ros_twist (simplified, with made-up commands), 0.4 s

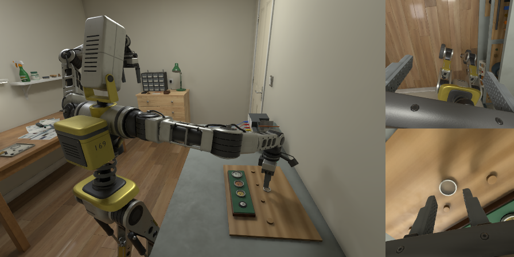R 293 -632 57, 0 1 -100, -100 5 0, 41. L 368 166 453, 0 0 -100, 0 -100 0, 110. Base. Camera -421 -664 591, 81 45 -39, 47 -88 -4

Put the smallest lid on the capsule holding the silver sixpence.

right_twist: {linear: {x: 0.005, y: -0.006, z: -0.019}, angular: {x: 0.00, y: 0.00, z: 0.00}}
right_gripper: {position: 0.041}
left_twist: {linear: {x: 0.000, y: 0.000, z: 0.000}, angular: {x: 0.00, y: 0.00, z: 0.00}}
left_gripper: {position: 0.110}
cmd_vel: {linear: {x: 0.000, y: 0.000}, angular: {z: 0.000}}
